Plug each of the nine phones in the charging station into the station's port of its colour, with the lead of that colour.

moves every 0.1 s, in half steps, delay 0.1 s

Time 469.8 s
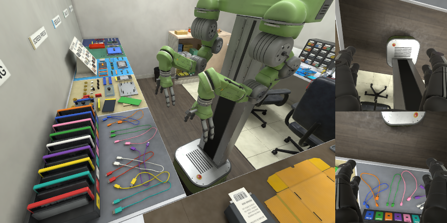C538 R501627436500600500551500414126t518426647i518574647m482574647r482426647e552592486 L542627374500600500449500586126t518574647i518426647m482426647r482574647e608592404

R502500501 L502500501
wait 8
R499498502 Lt500499500i500501500m500501500r500499500
R488498508504496506500t500506500i500494500m500494500r500506500 L502506501t500494500i500506500m500506500r500494500
R473498517509494515500t500512500i500489500m500489500r500511500 L502516501t500488500i500512500m500512500r500488500
R456496525514490523500i500489500m500489500r500511500 L501524503t500488500i500512500m500512500r500488500
R441490531519484530500t500509499i500489499m500489499r500511499e494518493 L499532502t500491500i500511500m500511500r500489500e502512501
R423480536525480537500t500506500i500489500m500489500r500511500 L498542499t500494500i500511500m500511500r500489500
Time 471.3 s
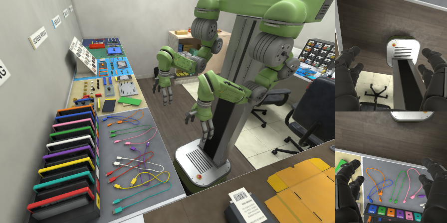C538 R495627440490599506554510417111t518437647i518564647m482564647r482436647e552593486 L542631374500600500449500586110t518563647i518437647m482437647r482563647e608594404

R410468537530476546500t500505500i500489500m500489500r500511500 L496550498t500495500i500511500m500511500r500489500
R396446533535472555500t500506500i500488500m500488500r500512500 L493558497t500495500i500511500m500511500r500489500
R388428527539468561500t500507500i500489499m500489499r500511499 L493566497t500494500i500511500m500511500r500489500
R390410513540466563500t500508500i500489494m500489494r500511494 L497570497t500492500i500511500m500511500r500489500
R399396497539464565500t500508500i500488488m500488488r500512488e496514494 L500570500t500492500i500511500m500511500r500489500e509528504
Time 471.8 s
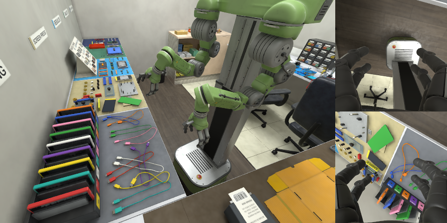C538 R468615449446581525557556440085t518446647i518547647m482547647r482453647e549599483 L541645374501600500449500586086t518554647i518452647m482452647r482548647e608603404

R413384479539462565500t500508498i500487485m500487485r500513485 L504568502t500491500i500512500m500512500r500488500
R430378465542460564500t500509495i500489489m500489489r500511489 L509568504t500491500i500512500m500512500r500488500
R448372449542460564500t500509491i500489494m500489494r500511494 L513568506t500491500i500512500m500512500r500488500
R463372434541458562500t500510488i500490498m500490498r500510498 L515568506t500490500i500511500m500511500r500489500
R483376418542456560500t500511489i500495500m500495500r500505500 L516566507t500488500i500506500m500506500r500494500
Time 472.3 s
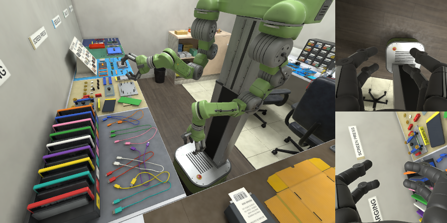C538 R444583442406528519525596486053t518460642i518529631m482529631r482471631e548603481 L542665374501600500449500586056t518541647i518469647m482469647r482531647e611610406

R502380407542456560500t500510493i500495500m500495500r500505500 L519568511t500488500i500505500m500505500r500495500
R522392394542456560500t500508496i500497500m500497500r500503500 L519568511t500494499i500502499m500502499
R541404387542454558500t500508499i500497500m500497500r500503500 L520566509t500492498i500514496m500514496r500486496
R558420381543452556500t500507500 L522566510t500497500i500501500m500501500r500499500
R574436380544452554500t500505500 L524566510t500495499i500506499m500506499r500494498
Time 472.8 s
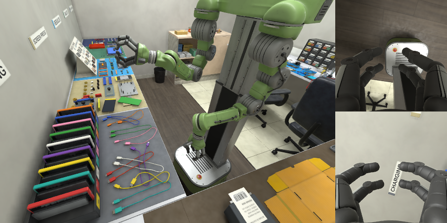C538 R445552415405476481471593524030t518475631i518521631m482521631r482479631e547605479 L546684376501600500449500586032t518527646i518478646m482478646r482521646e616615408

R590456380546452555500t500500499i500498499m500498499r500502499 L526564511t500499501i500494502m500494502r500506502
R597476388546454551500t500502498i500493497m500493497r500507497 L527558512
R582492418533464539500t500500499i500499500m500499500r500501500 L524542510r500505501
R559502450524474526500t500501501i500502501m500502501r500499501 L518526508
R547508464520478520500 L516520507
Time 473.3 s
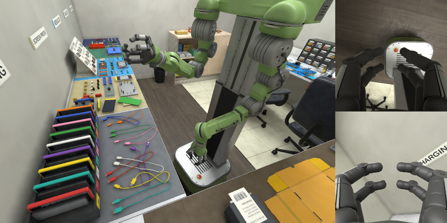C538 R468541385437456436425557534021t518479629i518516629m482516629r482484629e549599482 L553700379501600500449500586029t518523647i518478647m482478647r482522647e620617410

R544508465518480519500i500502501m500502501r500498501 L515520506
R545508463516482518500 L515520506
R559520456525476522500r500499500 L520526509
R587542440540466533500e497508497 L536538513501500498500e509498504
R609566434550458541500 L549548522502500496500
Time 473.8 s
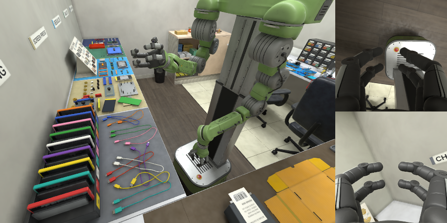C538 R481544373459460418411536527025t518479631i518520631m482520631r482480631e551592484 L557706381500600500449500586030t518523647i518477647m482477647r482523647e622617411

R619586443552456545500 L557552525502500496500
R614600460554454546500 L560552526504500495500
R603612480557454545500 L560550528505500493500
R592622499558456543500 L560550528503500493500
R582630518558456543500 L560550528503500493500
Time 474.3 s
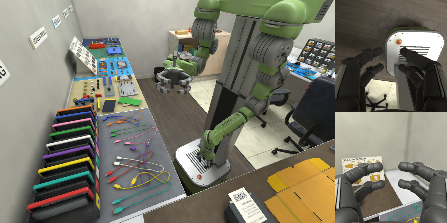C538 R511569359504498400401491496024t518479631i518520631m482520631r482480631e551592483 L572720387505600504449500586030t518523647i518477647m482477647r482523647e627617414

R567630536560456544500 L561548529503500493500
R551630553560458544500 L561544531505500493500
R535626570560460542500 L564540533505500493500
R519620587562460543500 L568538534503500493500
R501608598564460543500e486546477 L572532536503500493500e512496503
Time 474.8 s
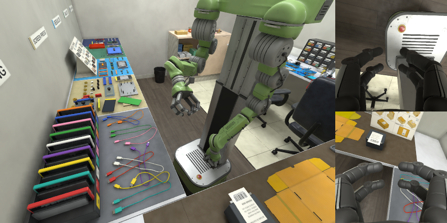C538 R528606371528556422419469450024t518479631i518520631m482520631r482480631e551592482 L589732395512599507449500586030t518523647i518477647m482477647r482523647e631617416

R483596608564462543500e488542477 L574528537506500492500
R468578608560464542500 L574522537506500492500
R464556602555468535500 L565518535503500493500
R463538591548472530500e497496492 L556516531503500493500e512498499
R463522575541478527500 L547512527504500495500
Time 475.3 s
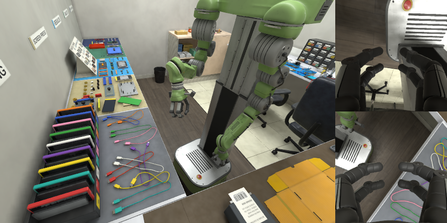C538 R522631400516595472451483414024t518479631i518520631m482520631r482480631e550596480 L608740405520597511449500586030t518523647i518477647m482477647r482523647e635616419

R466512557532482523500 L535508520503500497500
R474508543524486515500 L526506516502500496500
R484502528516490509500 L516504509
R493500512 L509502504
hold
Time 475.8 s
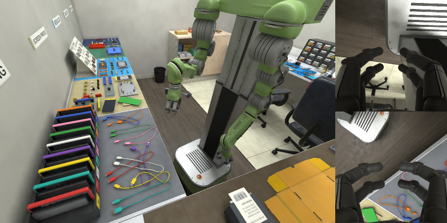C538 R514634415501600499466499406024t518479631i518520631m482520631r482480631e549595480 L617742410523596514449500586030t518523647i518477647m482477647r482523647e635615421

R502500501502500501500
hold
R500500500
R500504500 L500502500
R500516500e500516500 L500514500e504516495
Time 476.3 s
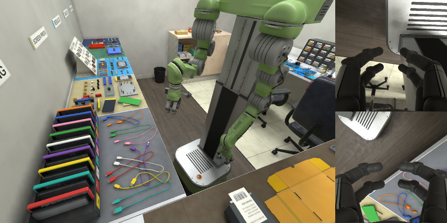C538 R514634416500600501467500406024t518479631i518520631m482520631r482480631e549594480 L618742410523596514449500586030t518523647i518477647m482477647r482523647e636615421

R500532500e500534500 L500532500e504534495
R500546500e500546500 L498546499e499546497
R500550500e502548501 L499552502e495550498
R500550500e501548503 L499550502e495550498
R500544500e500544500 L500542500e500544500
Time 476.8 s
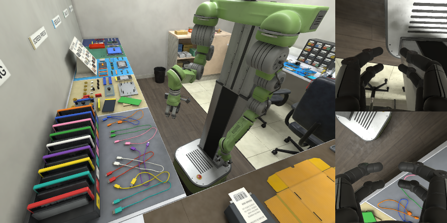C538 R514644416500600500467500406024t518479631i518520631m482520631r482480631e549603480 L618752410523596514449500586030t518523647i518477647m482477647r482523647e635624420

R500530500e500536500 L500530500e509536504
R499514502 L500514500e509520504
hold
hold
hold
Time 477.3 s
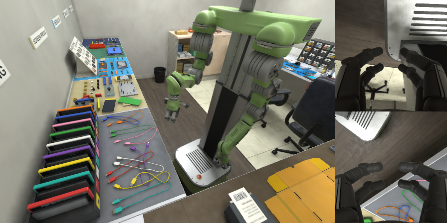C538 R514651416500600500467500406024t518479631i518520631m482520631r482480631e549611480 L618758410523596514449500586030t518523647i518477647m482477647r482523647e636631421

R500500500
hold
B507502497
B518504491
B532507485
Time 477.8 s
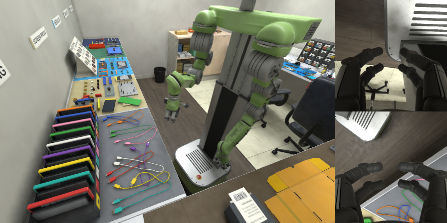C538 R513650415499600500466500406024t518479631i518520631m482520631r482480631e549611479 L616758409523596513450500586030t518523647i518477647m482477647r482523647e635631420

B543510480
B551512477
B556513474
B558513473
B557512473
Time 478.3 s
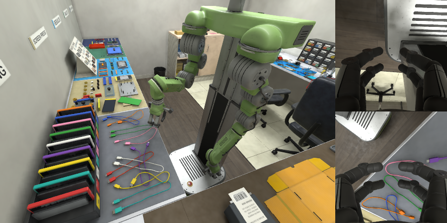C538 R489651404500600501458501409024t518479631i518520631m482520631r482480631e533611466 L592758389524596512457500590030t518523647i518477647m482477647r482523647e615631401

B552511475
B545510479
B535508484
B523505489
B510502495
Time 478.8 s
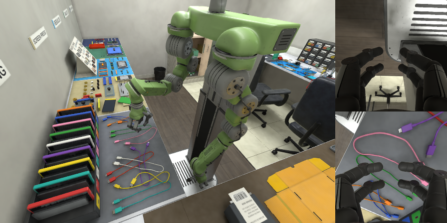C538 R466651396500600501451501413024t518479631i518520631m482520631r482480631e514611454 L568758373526596510464500593030t518523647i518477647m482477647r482523647e590631381

hold
hold
hold
hold
hold
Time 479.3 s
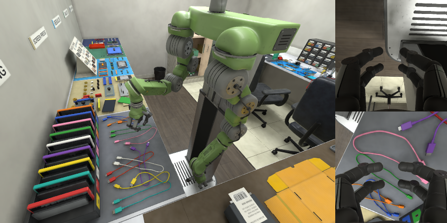C538 R467650397500600500451500413024t518479631i518520631m482520631r482480631e512611453 L568758373525596509465500594030t518523647i518477647m482477647r482523647e588631380

hold
hold
hold
R498502493500492500500
R492508482500480502500
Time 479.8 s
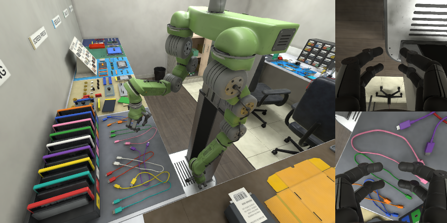C538 R466651396500600500451500413024t518479631i518520631m482520631r482480631e512611453 L567758373525596509465500594030t518523647i518477647m482477647r482523647e587631380

R486516464501464502500
R481522452501450504500
R476524447499444504500
R478522447499444504500
R483516461499458504500
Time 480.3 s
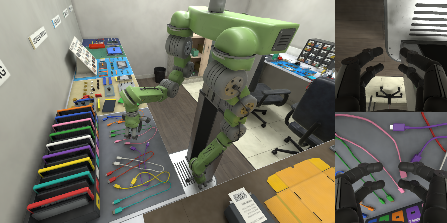C538 R461656384497600501490500401024t518479631i518520631m482520631r482480631e507615445 L567758373525596509465500594030t518523647i518477647m482477647r482523647e587631380

R489510477499474504500
R494504490498486501500
hold
hold
hold
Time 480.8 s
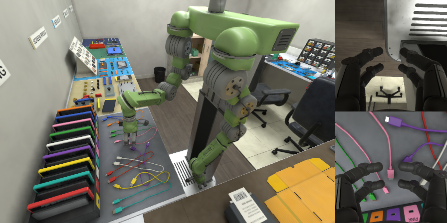C538 R459658380496600499508500400024t518479631i518520631m482520631r482480631e504618440 L567758373525596509465500594030t518523647i518477647m482477647r482523647e587631380

hold
R500512502497500497500
R498526501494500492500
R498538501490500489500
R496542501488500489500
R498532501
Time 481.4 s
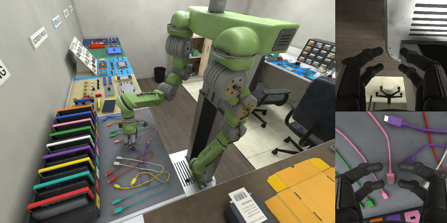C538 R459663380501600495508495400024t518479631i518520631m482520631r482480631e503620441 L567758373525596510465500594030t518523647i518477647m482477647r482523647e587631380

R500518502497500497500
hold
hold
hold
R500500502
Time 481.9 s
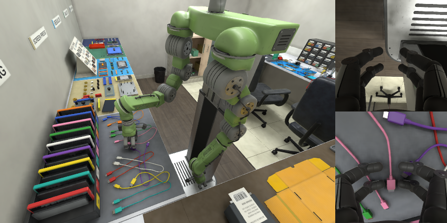C538 R458668380504600492508491401024t518479631i518520631m482520631r482480631e503623442 L567758373525596509465500594030t518523647i518477647m482477647r482523647e587631380

R500504502
R502508500
R500508500
R500510500
R500514502
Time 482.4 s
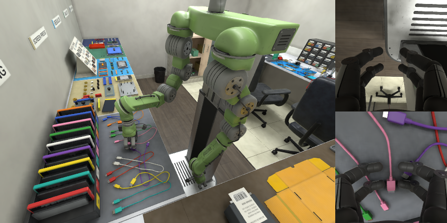C538 R458669379504600491508491401024t518479631i518519630m482520631r482480630e504623443 L567758373525596509465500594030t518523647i518477647m482477647r482523647e587631380

R500500502i500501501
Ri500502501
hold
R500500500
hold
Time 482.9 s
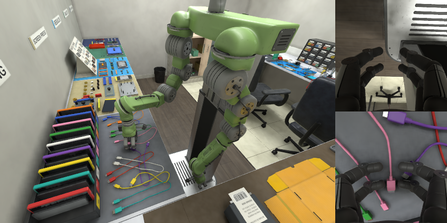C538 R458669379504600491508491401024t518480631i518519630m482520631r482480630e504623443 L567758373525596510465500594030t518523647i518477647m482477647r482523647e587631380

hold
Ri500501501
R501502502
Rr500500501
Ri500501501
hold
Ri500501501
R500502500t500503500i500498501m500497500r500503501
Rt500505500i500495500m500495500r500505500
Rt500505500i500495500m500495500
Rt500504500i500494500m500495500r500505500
